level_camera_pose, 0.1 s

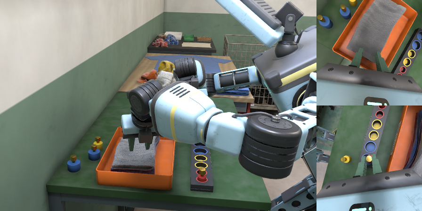R 144 431 1024, 19 86 -47, -93 0 -37, 16. L -45 419 829, -12 87 48, 97 -1 25, 37. Base. Camera 530, 1 33 94, 100 -2 0
R536608506519586453407500463016 L489605457488587548597499525037 B500500500

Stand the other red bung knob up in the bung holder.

R536608499519586453407500463000 L480605459481587545592500539037
